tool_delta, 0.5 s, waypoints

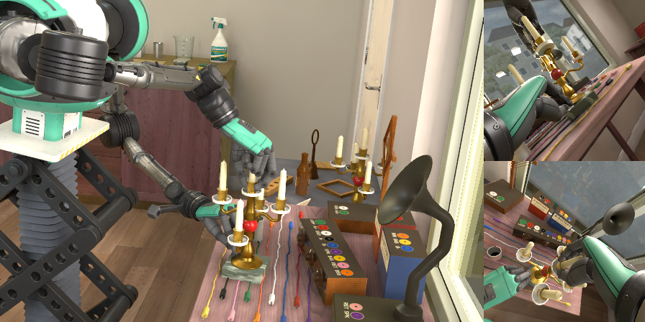R 45 431 1140, 0 100 0, 98 0 -18, 13, tips 15 33 124, 24 61 125, 6 60 125, -10 42 57, -22 41 52. L 25 600 1177, 53 64 -55, -45 77 46, 0, tips 14 -45 122, 24 -47 124, 5 -50 125, -10 -43 56, -22 -42 51. Base. Camera 703, 2 32 95, 100 -6 0

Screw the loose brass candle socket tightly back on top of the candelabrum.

R500502499499500605488t501512496i498493498m500494498r499501499l500501499 L500500500t503490497i499503498m500505497r500500499l500500500 B500500500
